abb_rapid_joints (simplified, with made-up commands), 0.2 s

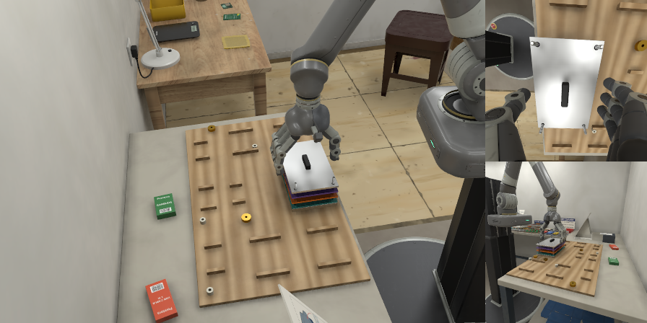R joints 0 19 2 130 -11 35 -14, 465 13 110, 2 0 -100, 99 15 2, 133, tips 0 -80 176, 30 77 178, 0 77 178, -30 76 179. Torso joints 813. Base. Camera 560 1025 966, 6 -76 -65, -100 -2 -7
MoveAbsJ [0.0,18.8,2.2,129.9,-10.7,35.3,-14.1], v10, fine, tool0;
g_MoveTo 133.0;
Set_thumb [0.0,-79.5,175.8];
Set_index [30.3,76.5,178.5];
Set_middle [0.0,76.8,178.0];
Set_ring [-30.3,76.4,178.6];
Set_torso [813.0];
Set_base [0.0,0.0,0.0];

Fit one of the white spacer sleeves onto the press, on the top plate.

MoveAbsJ [0.2,15.9,2.3,129.3,-11.5,39.5,-15.5], v150, fine, tool0;
Set_thumb [0.0,-79.4,175.8];
Set_index [30.3,77.0,178.4];
Set_middle [0.0,76.3,178.7];
Set_ring [-30.3,76.1,178.4];
Set_base [-0.1,0.0,0.0];
